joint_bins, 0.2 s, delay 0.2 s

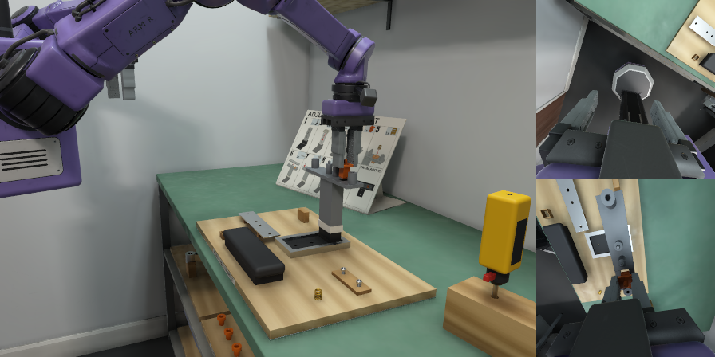R joints 138 31 13 76 -11 -80 -46, 577 -382 216, -1 0 -100, 96 -29 -1, 23. L joints 143 51 74 128 95 111 -143, 320 139 339, 0 0 -100, 0 -100 0, 94. Torso joints 705. Base. Camera -57 -896 380, 62 74 -24, 77 -64 0

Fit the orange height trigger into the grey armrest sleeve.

125 130 131 129 123 132 129 35 128 128 128 128 128 128 128 255 128 128 128 128
